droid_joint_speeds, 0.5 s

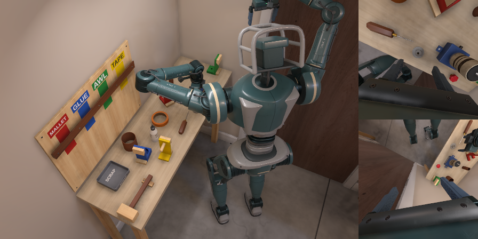R joints 153 24 -120 81 144 -102 47, 395 -133 504, 0 0 -100, 0 100 0, 110. L joints 105 58 -116 132 -93 75 138, 333 210 131, 1 -1 -100, 91 -41 1, 75. Torso joints 405. Base. Camera -795 513 1421, 60 -10 -79, -23 -97 -4

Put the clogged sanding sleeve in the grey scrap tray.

[0.00, 0.00, 0.00, -0.01, 0.00, -0.01, 0.00, 0.00, 0.17, -0.30, 0.20, -0.54, 0.42, 0.17, 0.21, 0.32, -0.002, 0.000, 0.000, 0.000]
